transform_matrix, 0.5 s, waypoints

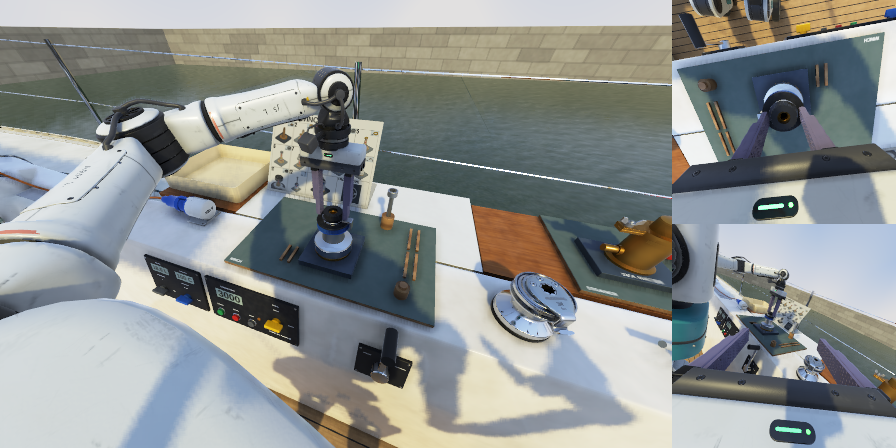R 258 -301 275, 49 87 -7, 86 -46 21, 128. L 507 292 162, -1 0 -100, -22 97 1, 56. Base. Head 33 40. Camera 141 46 494, 64 41 -65, 54 -84 0
right matrix: -0.148 0.861 0.486 0.258 0.160 -0.464 0.871 -0.301 0.976 0.207 -0.069 0.275; gripper: 0.128
left matrix: -0.975 -0.224 -0.006 0.507 -0.224 0.975 0.004 0.292 0.005 0.005 -1.000 0.162; gripper: 0.056
base: 0.000 0.000 0.000
head: 0.574 0.705

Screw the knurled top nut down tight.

left matrix: -0.255 -0.967 0.001 0.507 -0.967 0.255 0.001 0.292 -0.002 -0.001 -1.000 0.163
head: 0.572 0.705
